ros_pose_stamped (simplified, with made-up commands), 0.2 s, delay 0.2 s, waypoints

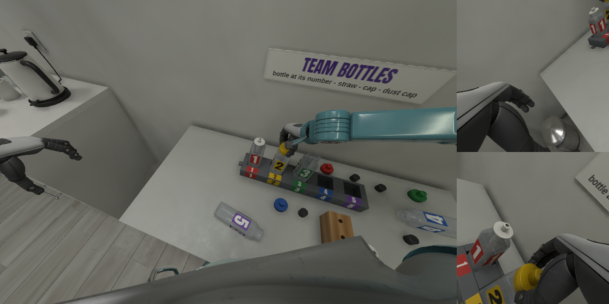R 445 -286 189, 0 -1 -100, 100 -10 0, 43, tips 15 17 124, 21 74 125, 4 75 125. L 397 373 293, 0 0 -100, -90 43 0, 85, tips 15 3 124, 21 -97 125, 4 -97 125. Base. Camera 127 -13 622, 61 -11 -78, -18 -98 0
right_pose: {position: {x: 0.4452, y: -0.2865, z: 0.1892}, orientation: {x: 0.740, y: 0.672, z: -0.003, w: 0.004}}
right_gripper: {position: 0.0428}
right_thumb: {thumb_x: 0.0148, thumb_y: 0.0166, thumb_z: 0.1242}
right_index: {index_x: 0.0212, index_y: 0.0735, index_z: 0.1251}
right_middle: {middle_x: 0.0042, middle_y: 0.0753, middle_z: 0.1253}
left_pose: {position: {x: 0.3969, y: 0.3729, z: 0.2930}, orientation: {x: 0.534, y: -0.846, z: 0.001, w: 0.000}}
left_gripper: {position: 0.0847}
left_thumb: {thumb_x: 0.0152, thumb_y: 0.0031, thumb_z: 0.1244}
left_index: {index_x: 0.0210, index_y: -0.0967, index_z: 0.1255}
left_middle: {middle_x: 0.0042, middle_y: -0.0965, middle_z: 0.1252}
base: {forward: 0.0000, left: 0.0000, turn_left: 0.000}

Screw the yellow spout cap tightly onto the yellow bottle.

right_pose: {position: {x: 0.4472, y: -0.2868, z: 0.1892}, orientation: {x: 0.948, y: 0.319, z: 0.001, w: 0.001}}
right_gripper: {position: 0.0286}
right_thumb: {thumb_x: 0.0171, thumb_y: 0.0429, thumb_z: 0.1181}
right_index: {index_x: 0.0203, index_y: 0.0573, index_z: 0.1212}
right_middle: {middle_x: 0.0047, middle_y: 0.0640, middle_z: 0.1222}
left_pose: {position: {x: 0.3981, y: 0.3736, z: 0.2931}, orientation: {x: 0.534, y: -0.846, z: 0.002, w: 0.000}}
left_gripper: {position: 0.0845}
left_thumb: {thumb_x: 0.0155, thumb_y: 0.0028, thumb_z: 0.1248}
left_index: {index_x: 0.0210, index_y: -0.0968, index_z: 0.1255}
left_middle: {middle_x: 0.0042, middle_y: -0.0971, middle_z: 0.1252}
base: {forward: -0.0003, left: -0.0002, turn_left: 0.000}
